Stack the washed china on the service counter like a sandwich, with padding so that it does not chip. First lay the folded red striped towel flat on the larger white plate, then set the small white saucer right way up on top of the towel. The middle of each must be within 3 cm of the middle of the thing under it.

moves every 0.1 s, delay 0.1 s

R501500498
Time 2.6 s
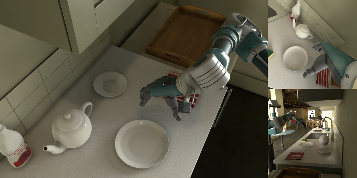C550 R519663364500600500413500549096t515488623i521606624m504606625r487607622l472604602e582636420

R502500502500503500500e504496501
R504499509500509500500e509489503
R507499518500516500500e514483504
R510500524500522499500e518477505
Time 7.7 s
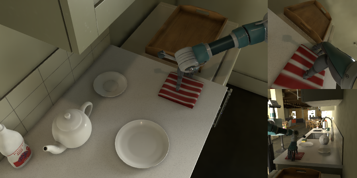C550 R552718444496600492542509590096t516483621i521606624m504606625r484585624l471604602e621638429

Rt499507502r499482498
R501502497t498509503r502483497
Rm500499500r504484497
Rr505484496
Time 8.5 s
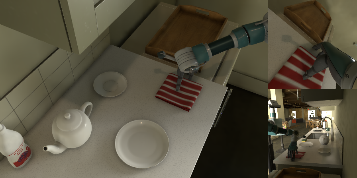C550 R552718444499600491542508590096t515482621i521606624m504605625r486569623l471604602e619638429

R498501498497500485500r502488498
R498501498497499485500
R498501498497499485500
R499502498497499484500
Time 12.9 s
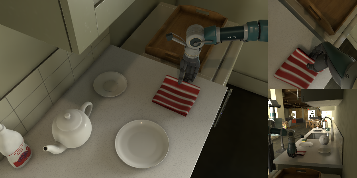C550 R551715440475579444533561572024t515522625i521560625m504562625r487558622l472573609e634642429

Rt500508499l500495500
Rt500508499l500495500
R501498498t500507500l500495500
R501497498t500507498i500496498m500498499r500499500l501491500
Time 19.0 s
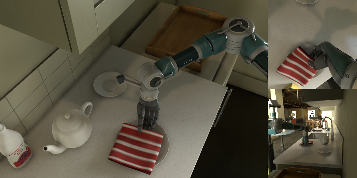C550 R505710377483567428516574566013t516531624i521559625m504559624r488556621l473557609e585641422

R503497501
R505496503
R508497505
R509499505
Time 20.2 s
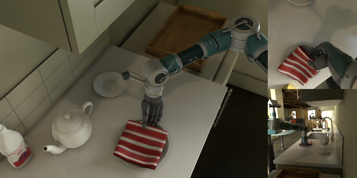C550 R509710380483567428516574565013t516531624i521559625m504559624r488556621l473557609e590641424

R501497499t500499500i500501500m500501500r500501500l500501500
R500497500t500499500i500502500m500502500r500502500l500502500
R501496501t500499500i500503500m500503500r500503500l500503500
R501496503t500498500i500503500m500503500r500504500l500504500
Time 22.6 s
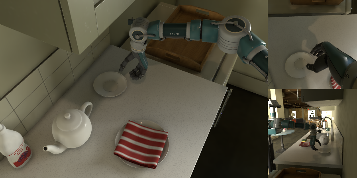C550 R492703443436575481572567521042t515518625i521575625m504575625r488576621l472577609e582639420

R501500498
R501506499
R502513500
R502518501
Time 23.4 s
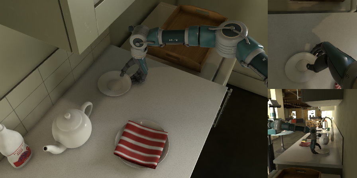C550 R491714444436575481572566521042t515518625i521575625m504575625r488576621l472577609e579645419

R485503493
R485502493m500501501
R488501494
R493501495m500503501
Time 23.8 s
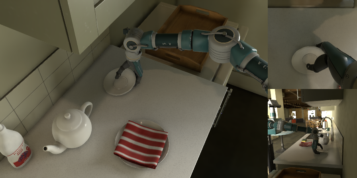C550 R485715442437575481572566521042t515518625i521575625m504573625r488576621l472577609e573646415

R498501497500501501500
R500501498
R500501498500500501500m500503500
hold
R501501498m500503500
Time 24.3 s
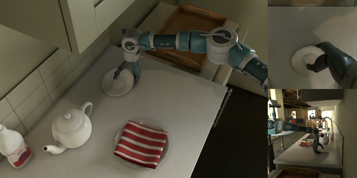C550 R485714442436575481572566521042t515518625i521575625m504574625r488576621l472577609e572646415

R505501499
R510501501
R515501503m500504501
R517500504m500505501
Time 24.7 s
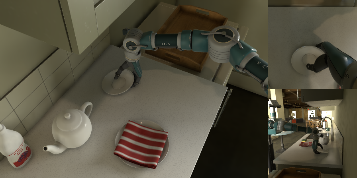C550 R487715443436575481571567521041t515518625i521575625m504573625r488576621l472577609e576646417

R516500504m499506501
R513500503
R508500501m499506501
Rm500506501
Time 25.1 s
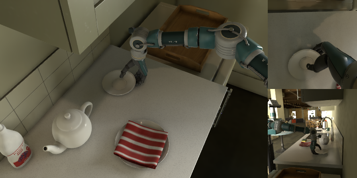C550 R492714444436574481571567521042t515518625i521575625m504574625r488576621l472577609e581645420

hold
hold
R503500499500500501500t500506500i500495500m500501500r500495500l500496500
R503499499499500503500m501500500
R504498500499500504500i500495500r500495500l500496500
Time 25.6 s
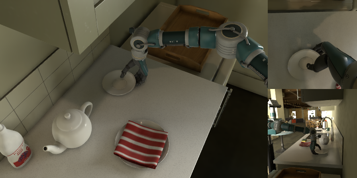C550 R492714444435573481570568520036t515522625i521572625m504574625r488573622l472574609e582645421

R503498499499500504500t500505500i500501500m500501500r500495500l500495500
R502498499499500504500t500505500r500495500
R501498498499500504500r500498500l500495500
R502498498499500504500t500505500r500501500l500495500
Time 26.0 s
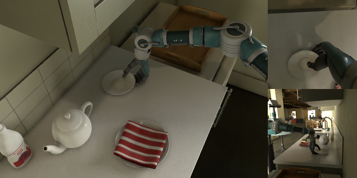C550 R493714445431569480566572519031t516527625i521573626m504574625r488568622l472569609e586645422

R502499499499500504500t499505500l500494500e505500503
R502499499499500504500l500494500
R502499499499500503500t500505500l501500500
R501500499499500502500t500505500
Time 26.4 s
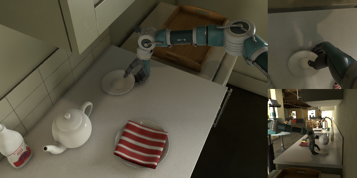C550 R493713445427565479562576518026t515532625i521573626m504574625r488570622l472563610e589645424

Rt500505500
Rt500505500
Rt500505500
Rt500505500
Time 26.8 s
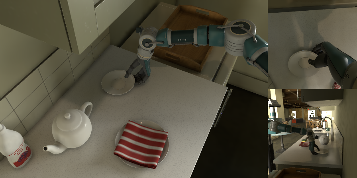C550 R493713445427564478562576518020t515539625i521573626m504574625r488571622l473566610e589645424

Rt500505500
Rt501508497i500494499m500497500r500498499l500503500
Rt502517492i500488498m500494499r500497499
Rt503525486i500483496m500491498r500496499
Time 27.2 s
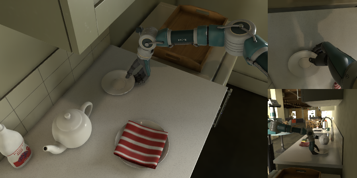C550 R493714445427565478562576518006t516549622i521568625m504571625r488569621l473568610e589645424

R501498498t503521488i500486496m500493498l500499499
Rt502515492i499487496m500495499r500497500
hold
hold
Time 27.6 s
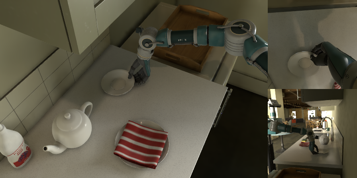C550 R493713445427564478562576518000t516555619i521566624m504567624r488566621l473567609e589645424

Ri500486496m501495499r500497499
Rt502515492
R501496498
R501491498500500502500
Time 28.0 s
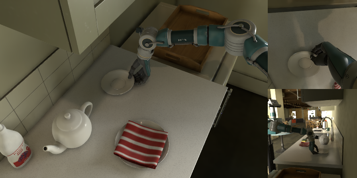C550 R493713445427564478562576518000t517555620i521566625m504566624r487565621l473567609e589645424

R501483498499499503500i499485495m500495498
R502475496498499505500
R503469493498498506500
R505463488498496507500t502517490r500500501
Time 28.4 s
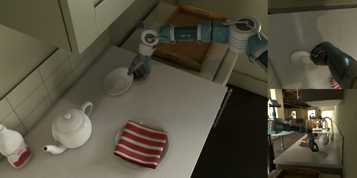C550 R494704443423559476557581517000t516553621i521566625m504566624r487564620l473567609e594642425

R508461480497493507500
R511464471497490507500m500496498r500498500
R512472463497487506500
R513480458497484505500e518494503
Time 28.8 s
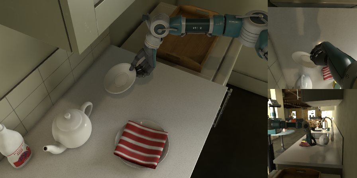C550 R497689432422551464546586521000t516553621i521566625m504566624r487564621l473567609e604638428

R514489455498483503500e514496502
R515494454499483502500
R515498453498482501500
R515500452498482501500
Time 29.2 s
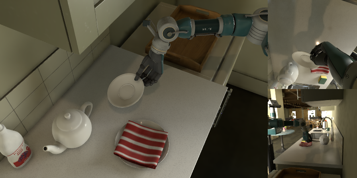C550 R503686412432547444537588530000t516553621i521566625m504566624r487564621l473567609e609637428

R515501453499483501500
R514502454499483502500
R513503457498484501500
R512504462498486501500
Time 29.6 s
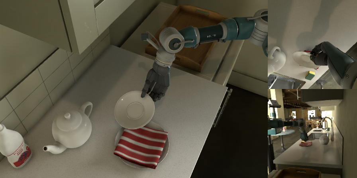C550 R509687393447545429527589536000t516553621i521566625m504566624r487564621l473567609e609639429

R510504468499488501500
R508503475499491501500
R505502483499494500500
R502500491
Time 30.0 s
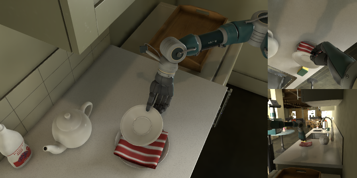C550 R512689382456544422521590539000t516553621i521566625m504566624r487564621l473567609e608640429

hold
R501499499
hold
R501502498
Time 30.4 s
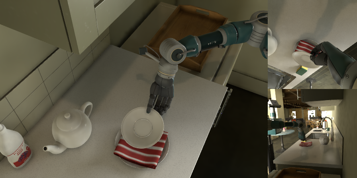C550 R512689382457544421521590538000t516553621i521566625m504566624r487564621l473567609e608640429

R500506497
R500510495501500500500
R500513495502500499500e495499499
R501515495
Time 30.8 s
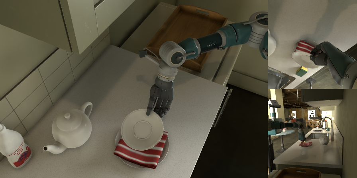C550 R512693380457546422522589540000t516553621i521566625m504566624r487564621l473567609e606640428

R500516495502500499500
R501517495502500499500
R500516496503500499500
R501516497504500498500
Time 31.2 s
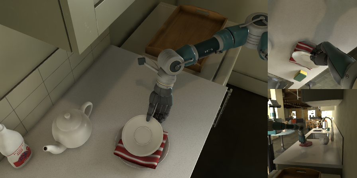C550 R512701379458549423523587543000t516553621i521566625m504566624r487564621l473567609e604642428

R501515498505500498500
R501512498504500498500
R500509498504500498500
R500506499
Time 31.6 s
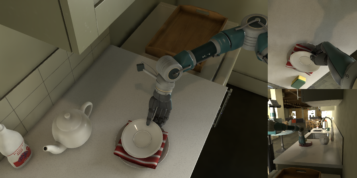C550 R512706379460555426526584548000t516554620i521566625m504566624r487564621l473567609e601642427

R500502499502500499500
hold
hold
hold
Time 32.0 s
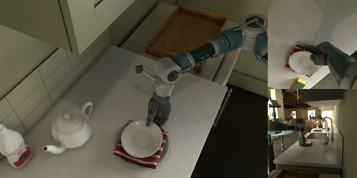C550 R512707379461556427527583549000t516553621i521566625m504566624r487564621l473567609e600642427

Rt501509495i500491497m500498499
Rt500501500i500499500m500499500r500499500
Rt500499500i500501500m500501500r500501500l500501500
Rt500499500i500502500m500502500r500502500l500502500
Rt500498500i500502500m500503500r500503500l500503500
Rt500497500i500502500m500503500r500503500l500504500
Rt499484502i500508500m500508500r500507500l500508500
Rt499476503i500509500m500509501r500508500
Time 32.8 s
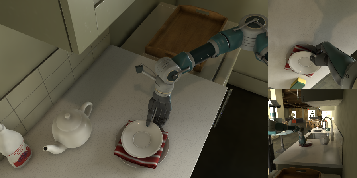C550 R512707379461556427527583549004t516551621i521570625m504570624r487568621l473571609e600642427

Rt499477503m500506501l500504500
Rt500484502i500503500m500501501r500504500l500499500
Rt500492501i500499500m500497500l500497501
R501499499i500497500m500496500
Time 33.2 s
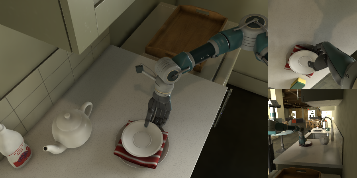C550 R512707379461556427527583549037t515526624i521578625m504577625r487576621l473575609e600642427

R501498500t500498500i500496500r500498500
R501497500i500496500m500497500r500496500
R502497501i500496500m500497500r500495500
R502497502
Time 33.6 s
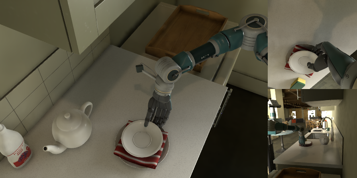C550 R512707380461556427527583549035t515523624i521574625m504574625r487574621l473573610e601642427

R503497504m500499500
R505496507
R507493511501500500500m500501500
R509488514502500499500
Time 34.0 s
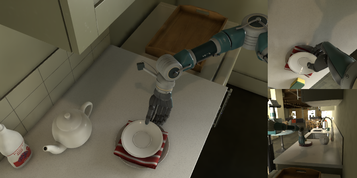C550 R514705382461556427527583549034t515523624i521572625m504572625r487571621l473573610e604641428

R509480515504500498500
R507470512507500497500m500499500
R505462509508500496500m500498500e501478498
R503458506507500496500
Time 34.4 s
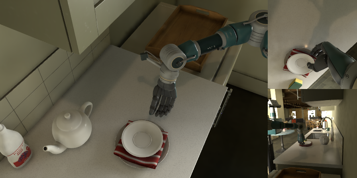C550 R517696389462562432530578555034t515523624i521571625m504573625r487571621l473573610e607635428

R502459504506500497500
R502464502505500498500
R502471501503500498500
R501477500502500498500
